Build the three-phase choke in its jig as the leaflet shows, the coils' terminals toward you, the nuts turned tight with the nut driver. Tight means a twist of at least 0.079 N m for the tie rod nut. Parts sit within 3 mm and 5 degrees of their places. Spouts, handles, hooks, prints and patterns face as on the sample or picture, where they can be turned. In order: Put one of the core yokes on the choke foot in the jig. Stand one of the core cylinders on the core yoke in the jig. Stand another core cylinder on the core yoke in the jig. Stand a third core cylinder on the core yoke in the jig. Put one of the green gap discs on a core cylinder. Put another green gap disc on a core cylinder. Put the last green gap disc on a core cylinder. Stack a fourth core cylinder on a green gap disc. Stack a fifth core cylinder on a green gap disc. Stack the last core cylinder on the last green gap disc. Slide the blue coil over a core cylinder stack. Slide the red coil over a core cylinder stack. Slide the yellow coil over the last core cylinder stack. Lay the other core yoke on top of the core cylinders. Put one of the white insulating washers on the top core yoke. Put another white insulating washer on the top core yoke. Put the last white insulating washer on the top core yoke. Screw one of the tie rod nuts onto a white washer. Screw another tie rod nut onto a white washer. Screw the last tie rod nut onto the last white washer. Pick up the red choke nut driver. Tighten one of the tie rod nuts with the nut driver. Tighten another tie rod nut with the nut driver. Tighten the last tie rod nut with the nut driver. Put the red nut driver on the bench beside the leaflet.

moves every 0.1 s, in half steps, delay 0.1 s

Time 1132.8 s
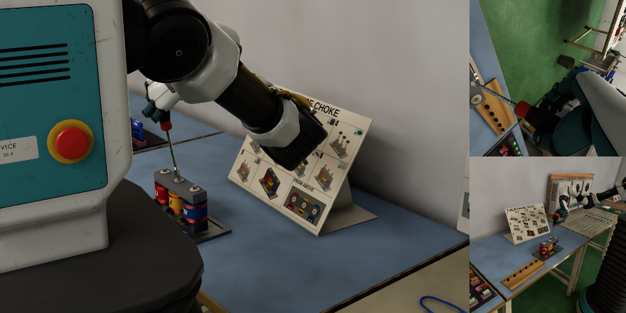C520 R458592581467558574429536440023t515524624i523564625m505560625r490543556l478542551e520576493

R503502501504530500500
R499502498507538501500
R497502497507538501500
R496502500507538501500
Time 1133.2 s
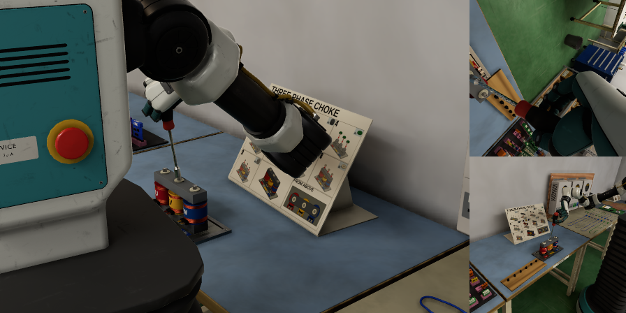C520 R459592582482555581418537457022t516524624i523564625m505560624r490543556l478542551e521578490

R494502501507538501500t500525492m500490496
R492502501507540501500
R491498500507540501500
R493496499507538501500
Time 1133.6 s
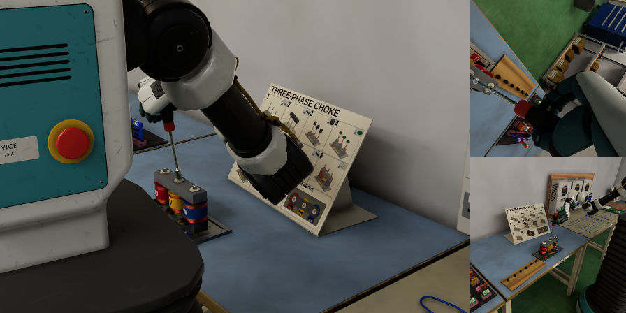C520 R459593582504552585409537482023t516524624i523564625m505560625r490543556l478542551e514588485

R495496498507536501500
R497496499505524502500
hold
hold
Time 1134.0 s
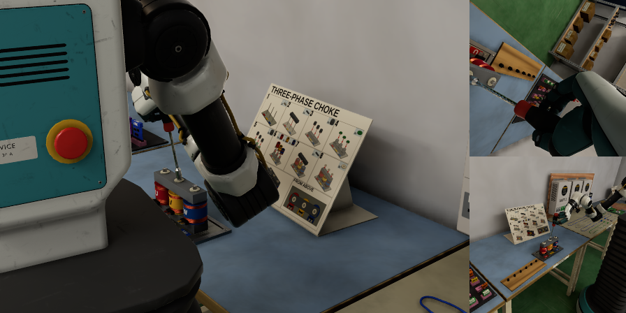C520 R459593582521549584407536503023t516524624i523564625m505560625r490543556l478542551e500596481

R499496498501500497500
Rt499525492
hold
hold
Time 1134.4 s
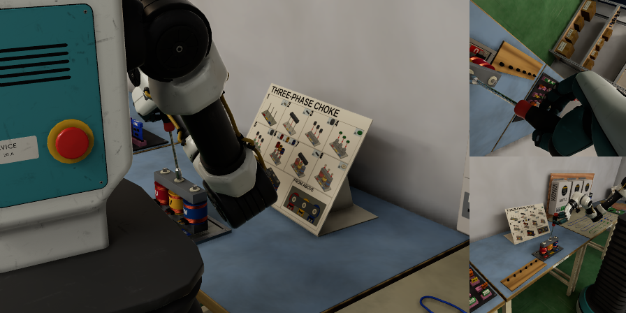C520 R459593582522549585407536503023t516524624i523565625m505560625r490543556l478542551e499597481

hold
R504494500500508504500
R512494503499518512500
R516494506498522514500
R516494506498522514500
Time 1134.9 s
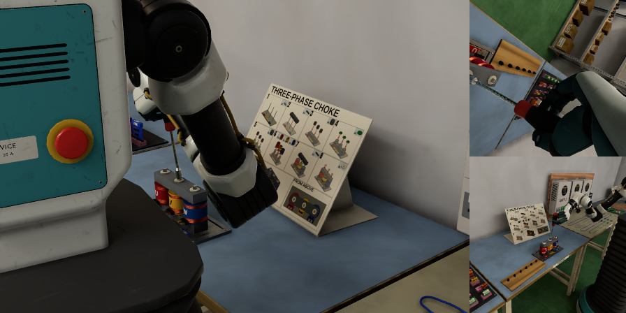C520 R461593583525551582405531510023t516524624i523564625m505560625r490543556l478542551e500596481

R513494505496522515500t498525492
R513496505497522512500
R508496503497514508500
hold
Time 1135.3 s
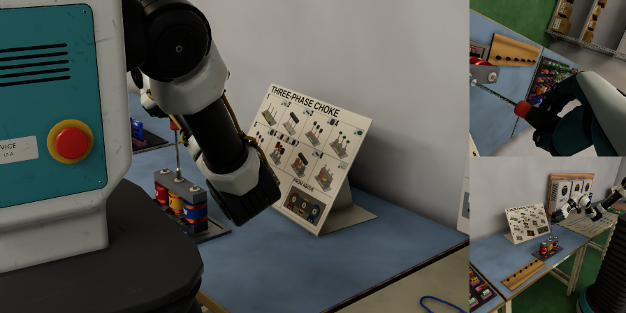C520 R464593584531555577405522523023t515524624i523564625m505560625r490543556l478542551e501596482

R498496496500500500500
hold
R499496498502502499500
R498498501500514500500
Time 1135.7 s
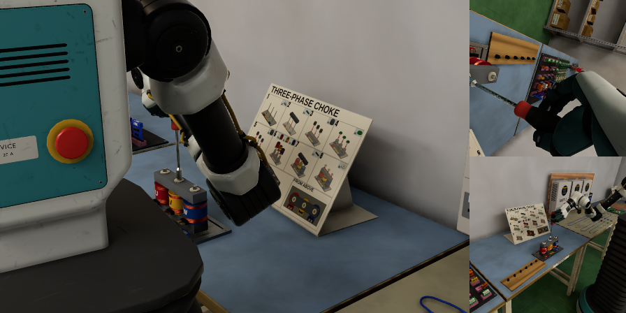C520 R465593585532556576405521524023t515524624i523564625m505560625r490543556l478542551e501596482

R496498500499526498500
R494498501499532498500
R494498501499534498500
R496498502499534498500
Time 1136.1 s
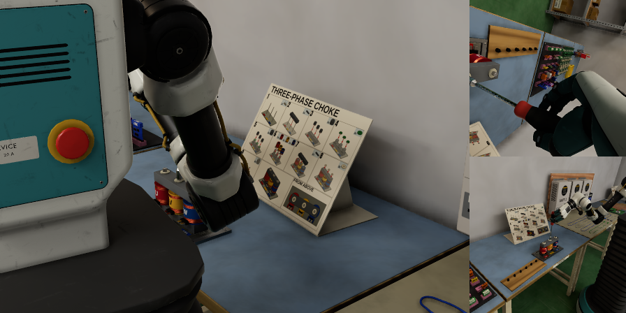C520 R465593585543557570410521538023t515524624i523564625m505560625r490543556l478542551e490599482

R498496501501534497500
R498496501502534499500
R498496501500534500500
R496496502499534498500
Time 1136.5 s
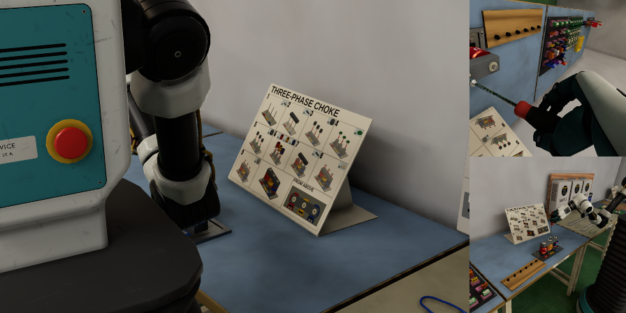C520 R465593585559556558422521559023t515524624i523564625m505560625r490543556l478542551e475600482

R496496502499534498500
R497496499499534498500
R498496501499532498500
R497496499502520499500
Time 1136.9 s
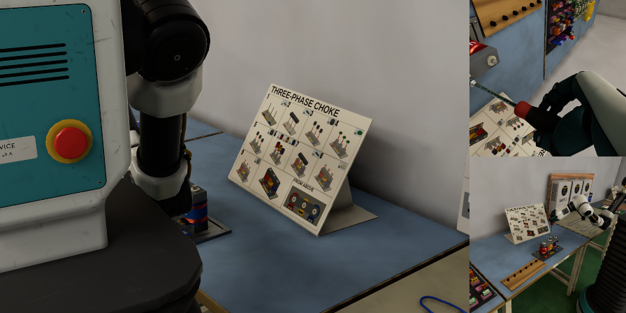C520 R465593585573557539441521578023t515524624i523564625m505560625r490543556l478542551e463597485

hold
R500496496
hold
R501496497497502499500
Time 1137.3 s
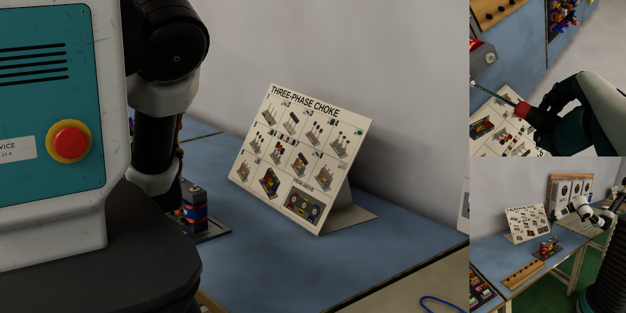C520 R465593585575556535446520582023t514525624i523564625m505560625r490543556l478542551e462597485

R499494498497514499500
R497494499500526500500
R496494500502532499500
R496494500502534499500
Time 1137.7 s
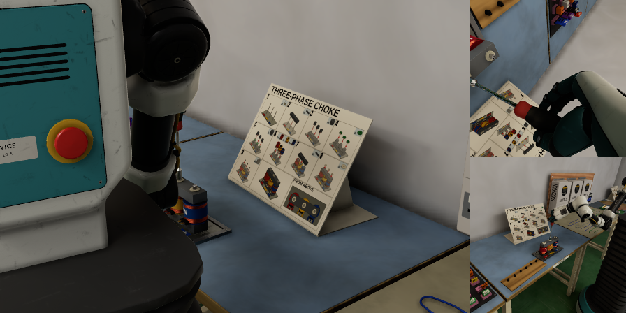C520 R465593585578557528454521586023t515525624i523564625m505560625r490543556l478542551e459596487

R497494499502534499500
R500494500501534497500
R500494500501534497500
R498494501502532499500
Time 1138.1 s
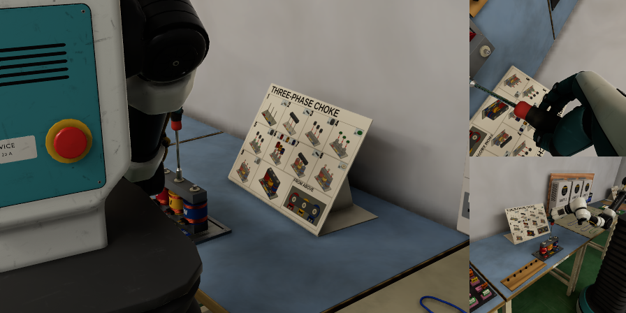C520 R465593585583556506479520596023t514525624i523564625m505560625r490543556l478542551e453590493

R497494499500532500500
R499496498500534500500
R500496500502534499500
R500496500502532499500
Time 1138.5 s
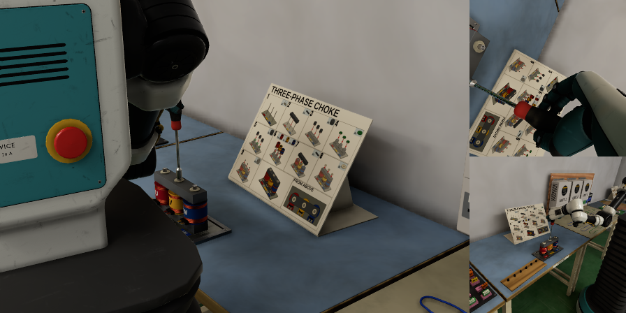C520 R465593585582556486503519598023t514525624i523564625m505560625r490543556l478542551e449583499

R499496498500520500500
hold
hold
R501496497500510500500
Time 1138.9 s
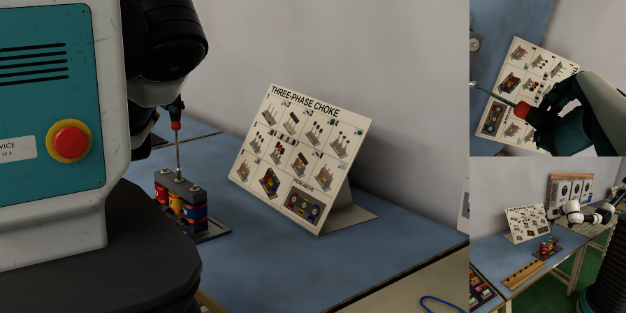C520 R465593585580556477515518597023t514525624i523564625m505560625r490543556l478542551e448580502

R502496499500522500500
R503496501500528500500
R502496499501528502500
R502496499501526502500
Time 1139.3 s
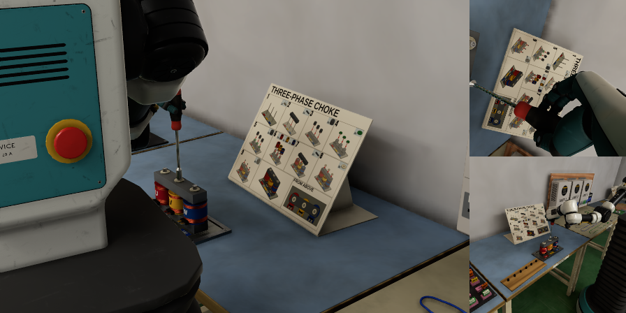C520 R466593585576556467527518594023t514525624i523564625m505560625r490543556l478542551e447575505

R502496499501526502500
hold
R501496497500506500500
hold
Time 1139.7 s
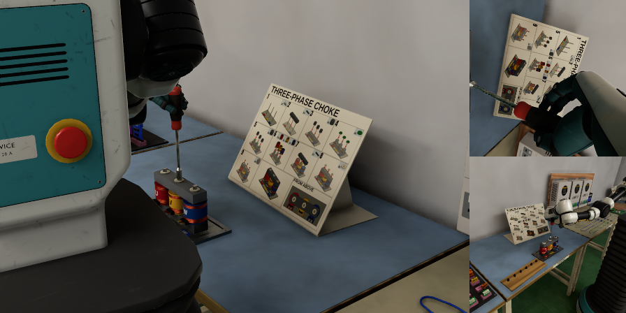C520 R466593585569557455543518589023t514525624i523564625m505560625r490543556l478542551e446566510

hold
R498492495500494500500
R496488495500486500500
R498488495502480499500
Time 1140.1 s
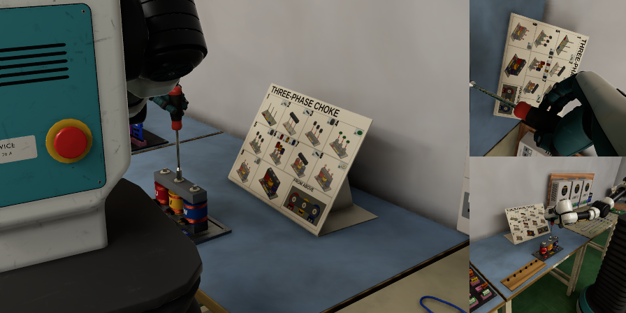C520 R466593585570556456542518589023t514525624i523564625m505560625r490543556l478542551e446567510

R498488495502478499500
R497492493500478500500t502524493m501488495
R498494495500478500500
R498498495500478500500
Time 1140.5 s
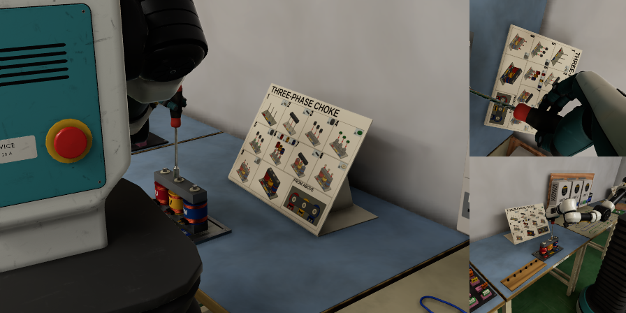C520 R466591585576557469526517595022t512525624i523564625m507561626r490543556l478542551e448576504

R498496495500478500500
R498496495500476500500t504525492m498488494
R498494495500478500500
R498496495499486498500
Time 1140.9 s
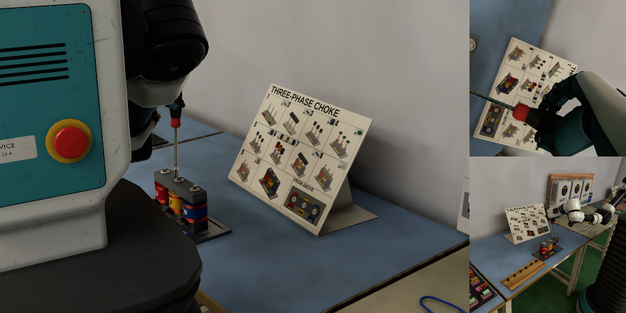C520 R466591585580557480512517598023t512525624i524563625m507561626r490543556l478542551e449581501

hold
hold
Rt505525492
R499494498503498501500
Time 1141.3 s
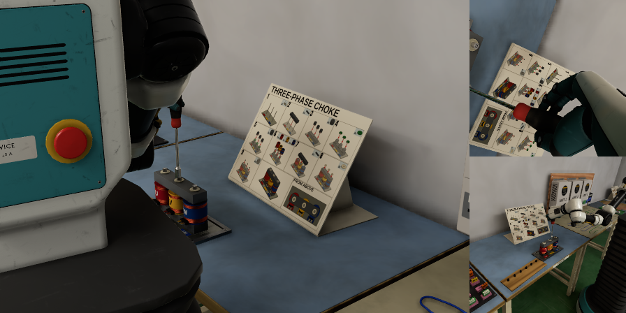C520 R465591585582556485506517598022t513525624i523563625m506561625r490543556l478542551e450583499

R498494495504488500500
R494494492508476499500
R491496491510468498500
R493494490507464497500
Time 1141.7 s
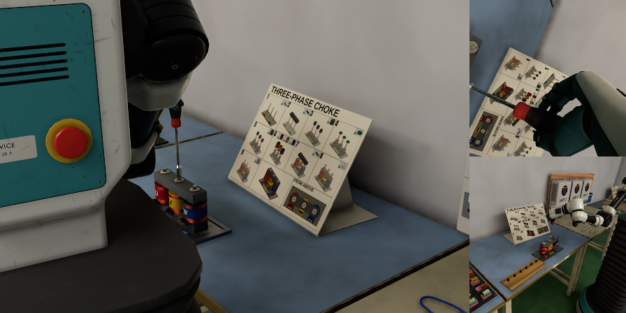C520 R465591585582556494497514599022t515525624i523564625m506561625r490543556l478542551e450586496

R494496492503462497500
R494496492501460497500
R494496492501460497500
R496496491500462496500
